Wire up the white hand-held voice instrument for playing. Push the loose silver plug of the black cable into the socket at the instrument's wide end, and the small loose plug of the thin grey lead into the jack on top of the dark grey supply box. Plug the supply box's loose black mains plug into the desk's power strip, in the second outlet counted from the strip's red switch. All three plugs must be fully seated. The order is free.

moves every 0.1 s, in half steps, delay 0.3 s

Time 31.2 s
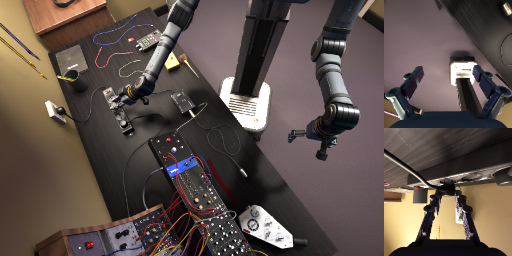C567 R392712378419559500499499400030e478653445 L593693316500600500403500525106e613655393

R502504500
R502502500
hold
hold
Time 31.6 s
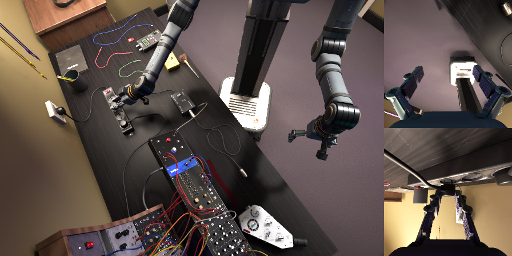C567 R392712378419559500499499400030e478653445 L593693316500600500403500525106e613655393

R502504502
R502512502
R502518502
R502524500
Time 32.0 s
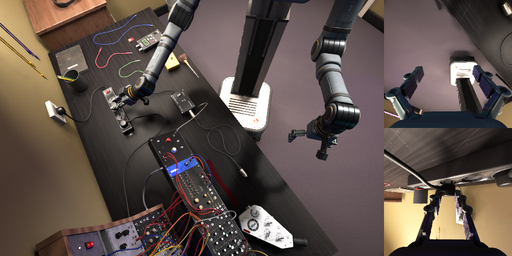C567 R392712378419558500499499400030e478653445 L593693316500600500403500525106e613655393

R502528500
R502532500
R502536502499498496500
R500538502
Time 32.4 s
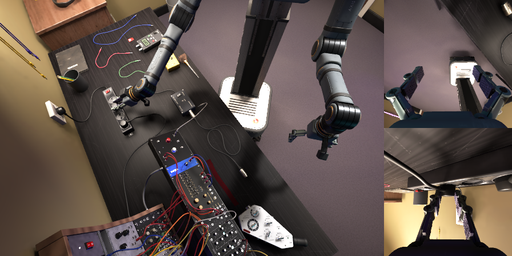C567 R392714378418557500499499400030e479653443 L594693316500600500403500525106e613655393

R502536502
R502540502
hold
R500538502
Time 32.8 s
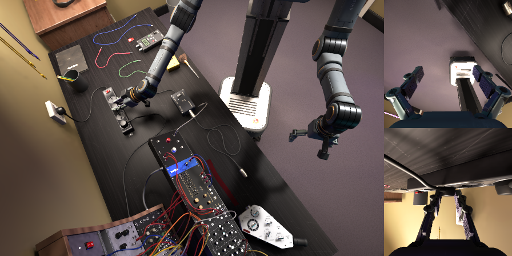C567 R392716378417556500499498400030e479653441 L594693317500600500403500525106e613655393

R499528504
R499518504
R500506502
R502498502
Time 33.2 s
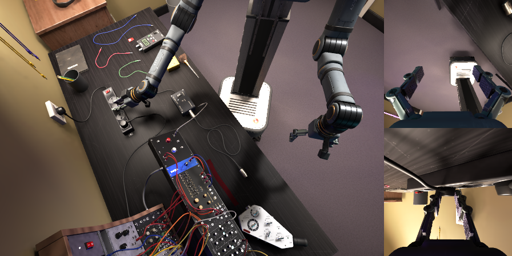C567 R392716378417555500499498400030e480653440 L594693317500600500403500525106e613655393

R502494502
R502490502
hold
hold
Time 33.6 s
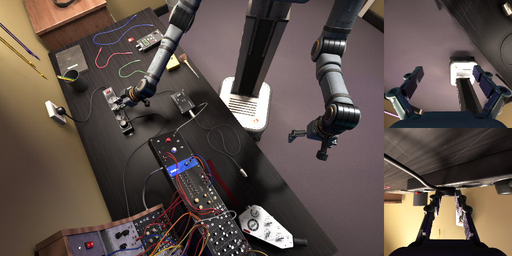C567 R392716378419558500499498400030e479653442 L593693316500600500403500525106e613655393

hold
R504494503500500500500
hold
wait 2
R504494503500500502518
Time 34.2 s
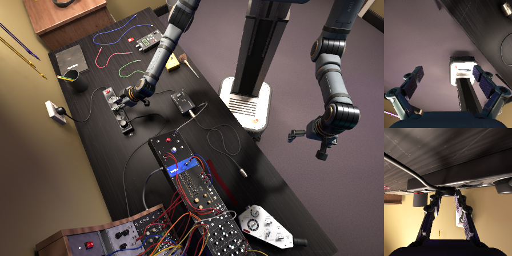C567 R392716378419559500499498400030e478653443 L593693316500600500403500525106e613655393

hold
hold
hold
hold
R502500500
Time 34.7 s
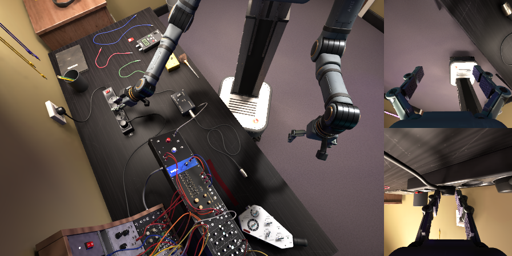C567 R392715378419559500499498400040e478653443 L593692316500600500403500525106e613655393

hold
hold
hold
R502484502
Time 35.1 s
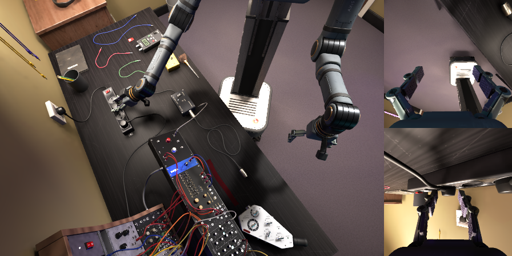C567 R392715378419559500499498400048e479653443 L593693316500600500403500525106e613655393

R504470501500498500500
R518456501501496496500
R540452503503496492500
R572456505504494489500
R598466508507490483500
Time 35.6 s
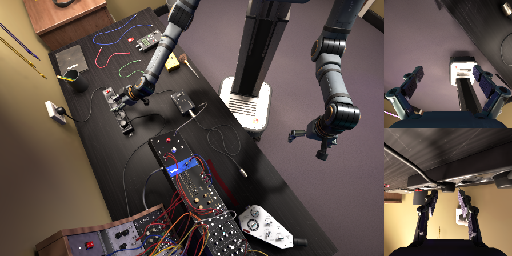C567 R392712378419559499500498400048e478653445 L593693316500600500403500525106e613655393

R618476510508488479500
R626484511509486475500
R630490514509484473500
R630494514509484473472
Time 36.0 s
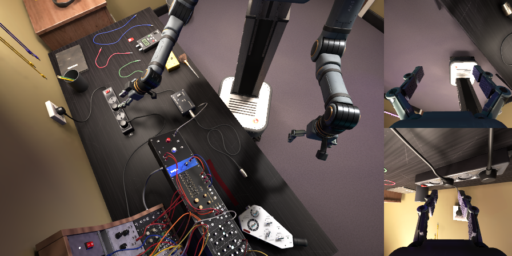C567 R406705379424565497505501400048e478654454 L593693316500600500403500525106e613655393

R632498514509484473500
R632502512507486473500
R632504514507486473500
R631504516507486475500
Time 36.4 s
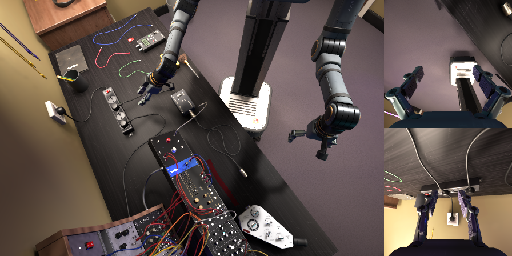C567 R430703381436577493516504401048e482655464 L593693316500600500403500525106e613655393

R631502518507486473500
R630500522507486473500
R629498526509486471500
R629500526510486469500
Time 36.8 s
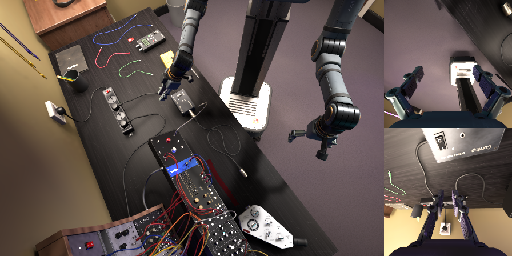C567 R454704383450586491526505403020e493659468 L593693316500600500403500525106e613655393

R626510521510484465500
R618524512511482463500
R598546496509482465500
R578562484508482467500
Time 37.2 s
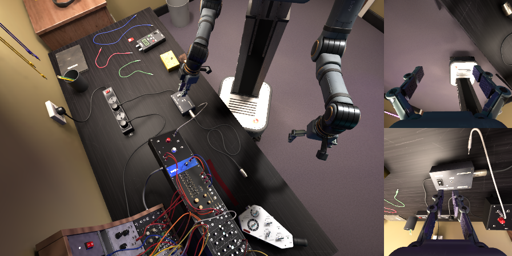C567 R478704388467594492535505407020e510663471 L593693316500600500403500525106e613655393

R553560479507486475500
R532546481503490482500
R516526489
hold
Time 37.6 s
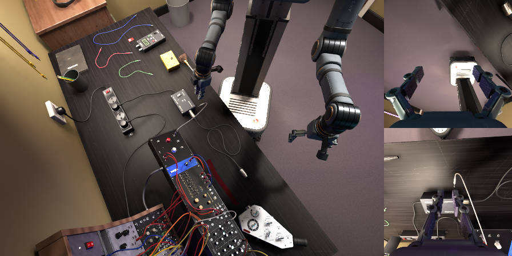C567 R495713386488599495547502411020e522663468 L593693316500600500403500525106e613655393

hold
hold
hold
hold
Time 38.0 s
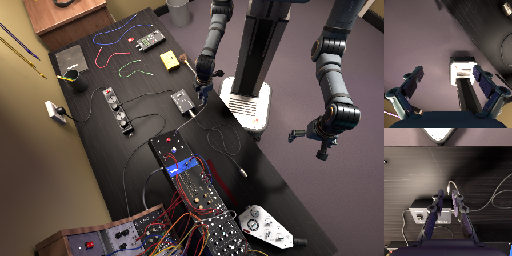C567 R497717384494600496549500413020e522664465 L593693316500600500403500525106e613655393

hold
R500500502
R498502502
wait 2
R500498502
hold
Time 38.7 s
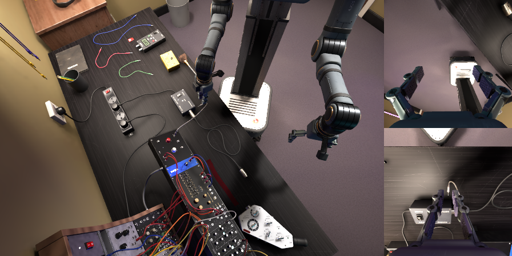C567 R497718384494600496549500413020e522664465 L593693316500600500403500525106e613655393

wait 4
R502504500500500500497
R500512500502502500500
R500524498502504498500
R500532498
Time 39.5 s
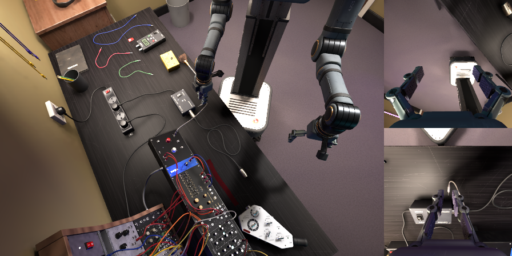C567 R497718384494600496549500413020e521664466 L593693316500600500403500525106e613655393

R500532500500504500500
R500528500
R500518502
R500512500
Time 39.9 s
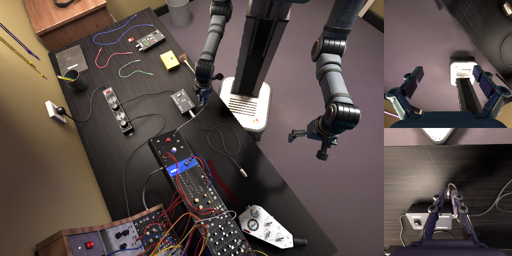C567 R497723384494600497548501412017e521664464 L593693316500600500403500525106e613655393

hold
hold
hold
R502500502500500500483
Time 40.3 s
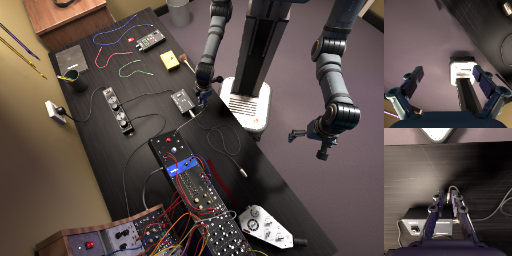C567 R497726384494600497547501412017e521664464 L593693316500600500403500525106e613655393

hold
hold
R500498502
hold
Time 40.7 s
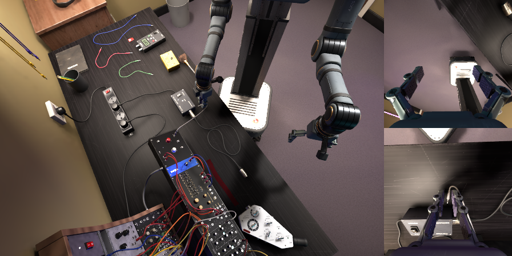C567 R497726384494600497547500412016e521664464 L593693316500600500403500525106e613655393

hold
hold
hold
R500490502
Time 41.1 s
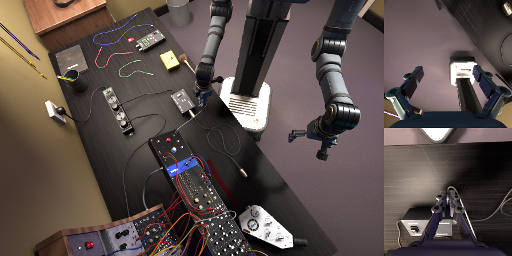C567 R497726384494600497547501412006e521664464 L593693316500600500403500525106e613655393

R500480502
R502466502496502499500
R502460500494506501500
R500460500484512499500
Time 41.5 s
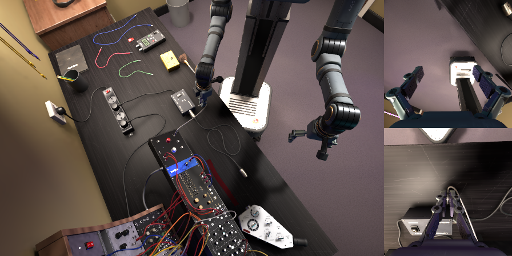C567 R497726384494600497547500412006e521664464 L593693316500600500403500525106e613655393

R500468500478516500500
R500474500470520498500
R500478498466522498500
R500480498464524495500
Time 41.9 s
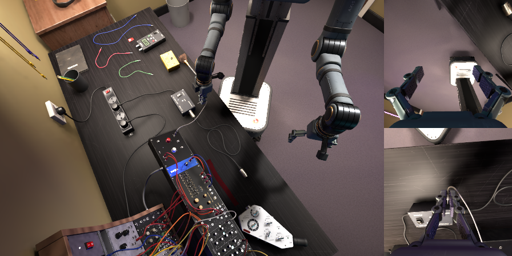C567 R497719384494599491542495410006e521664466 L593693316500600500403500525106e613655393

R498482498464526495500
R498482500463526493500
R496482501463524491500
R493480503463522489500
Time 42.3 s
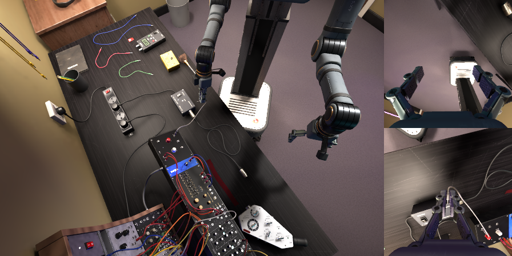C567 R497715383492596471529475408006e521661477 L593693316500600500403500525106e613655393

R489482502464522487500
R487482502464520485500
R483484503462518483500
R481484505463516481500
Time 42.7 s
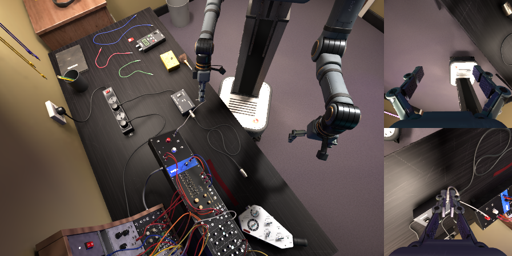C567 R496712383492587452512453413006e517657489 L593693316500600500403500525106e613655393

R479486506466514477500
R479486506468514476500
R479488506471514472500
R480490507471516470500
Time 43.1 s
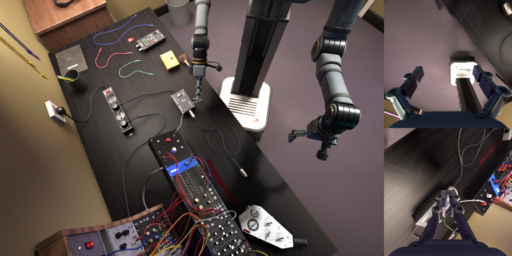C567 R493709383494575434496433426006e505649499 L593693316500600500403500525106e613655393

R480492507473516469500
R483492505475518469500
R485494503479520470500
R487496504481524470500
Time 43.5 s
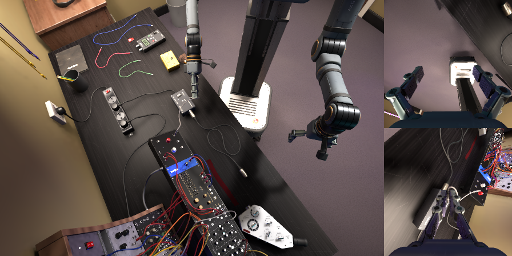C567 R489707384500561421476423440006e491641503 L593693316500600500403500525106e613655393

R489496504481524470500
R491498504481524470500
R491498504481526470500
R489498504481526470500
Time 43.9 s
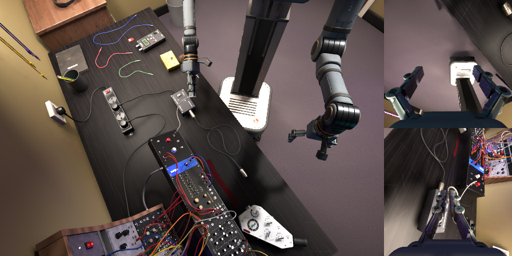C567 R486706384500550413453424456006e488638504 L593693316500600500403500525106e613655393

R489498504481528472500
R489498502481528472500
R491500502481528472500
R491500504479526472500
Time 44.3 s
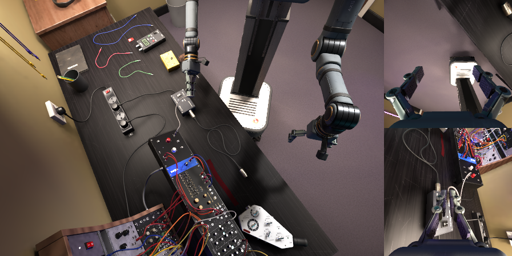C567 R483706385494540408433430474006e493639505 L593693316500600500403500525106e613655393

R491500504479528472500
R491500504478528474500
R491500502478528474500
R491500504478526476500
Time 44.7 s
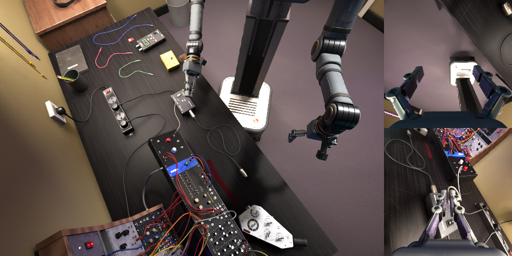C567 R481707385484530406418442496006e500643505 L593693316500600500403500525106e613655393

R491500504478526476500
R489500504476526475500
R489500504476528475500
R489500506474528475500
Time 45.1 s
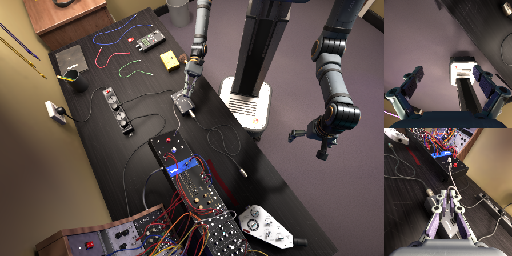C567 R479707386472520406411458518006e508646503 L593693316500600500403500525106e613655393

R489500506474526477500
R489500504474526477500
R491500504473524479500
R491504504477520482500
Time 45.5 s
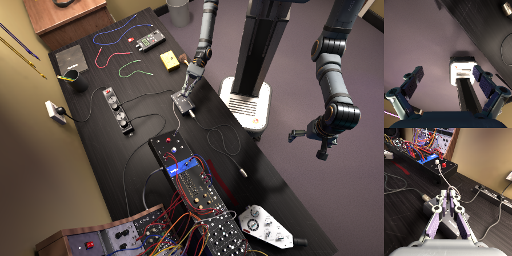C567 R477707386458511410411477539006e516650500 L593693316500600500403500525106e613655393

R493510505484516487500
R495516503491510492500
R500518502
R502516502
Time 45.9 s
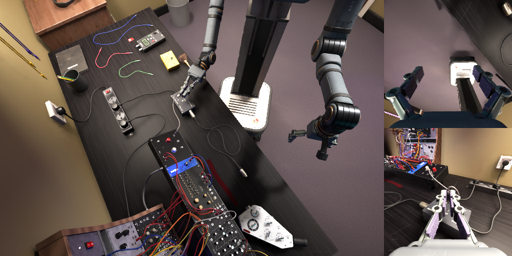C567 R475708387447503415415496553006e521653495 L593693316500600500403500525106e613655393

R502512502
hold
hold
hold
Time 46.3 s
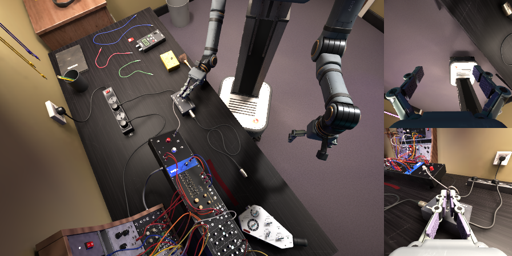C567 R475711387444502417417499556006e522654492 L593693316500600500403500525106e613655393

hold
R500498502498500500500
hold
hold
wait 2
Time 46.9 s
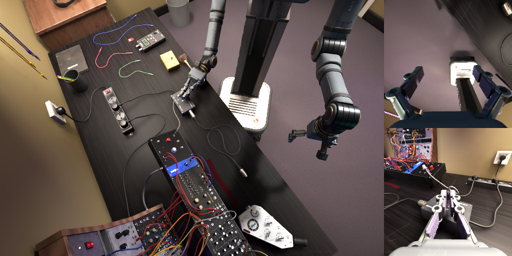C567 R475712387444502417417499556006e522655492 L593693316500600500403500525106e613655393

R500500500
R500502500498500502500
R500504500495500503500
R500504500
R500506500
R502508502
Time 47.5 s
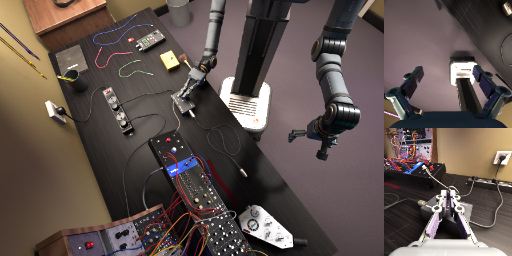C567 R475712387444501417417499556006e522655491 L593693316500600500403500525106e613655393

R502508502
R500506502
R500504500
hold
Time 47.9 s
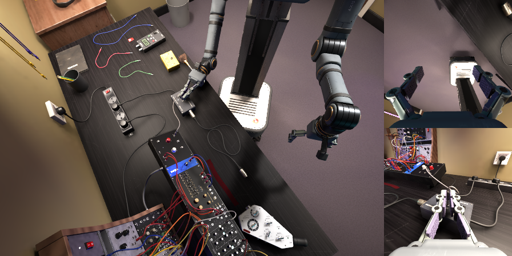C567 R475714387444499417417499556006e522656490 L593693316500600500403500525106e613655393

hold
hold
hold
R500504502
R500510502
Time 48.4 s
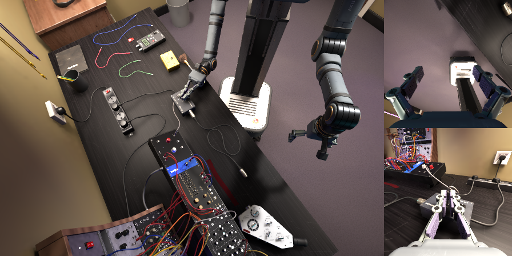C567 R475714387444499417417499556006e522656489 L593693316500600500403500525106e613655393

R500514502
R500516502
R500514502
R500516500
R500518500
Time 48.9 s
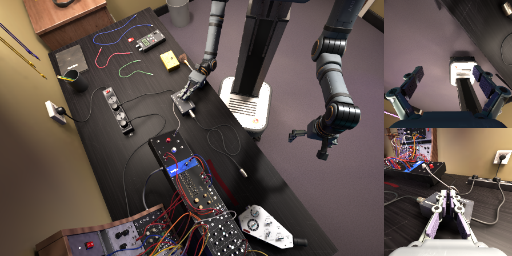C567 R475716387444498417417499556006e521657488 L593693316500600500403500525106e613655393

R500520500
hold
hold
R500506500
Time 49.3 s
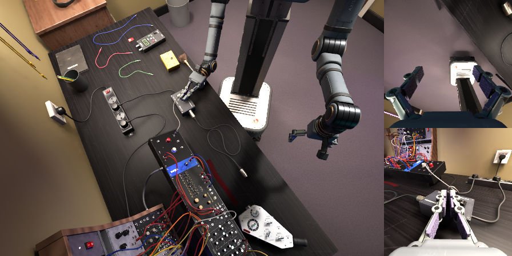C567 R475717387444498417417499556006e521658486 L593693316500600500403500525106e613655393

R500502500
R500498500
R500494502
hold
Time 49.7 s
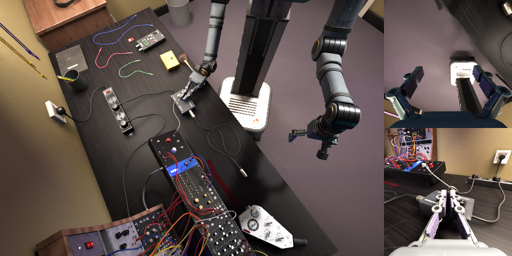C567 R475717387444498417417499556006e521658486 L593693316500600500403500525106e613655393

hold
R502494500
hold
hold
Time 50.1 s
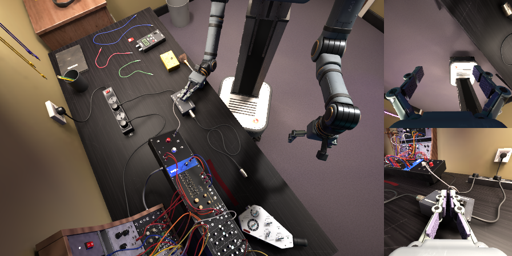C567 R475717387444500417417499556006e521657487 L593693316500600500403500525106e613655393

hold
hold
R502498502500500500500
hold
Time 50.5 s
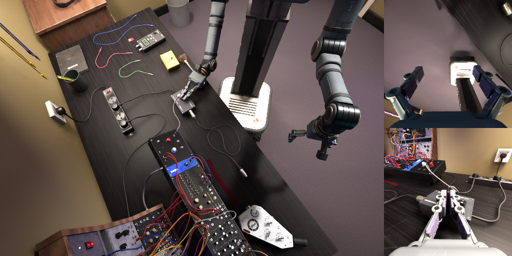C567 R475717387444500417417499556006e522657487 L593693316500600500403500525106e613655393

hold
hold
R502496502500500500510
hold
hold
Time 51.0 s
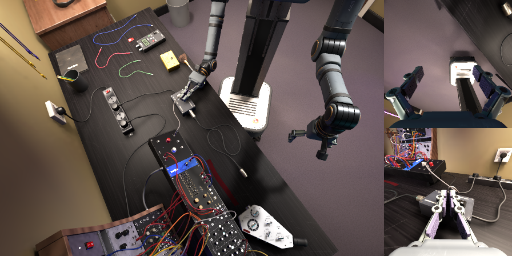C567 R475717387444500417417499556006e522657487 L593693316500600500403500525106e613655393

hold
hold
hold
hold
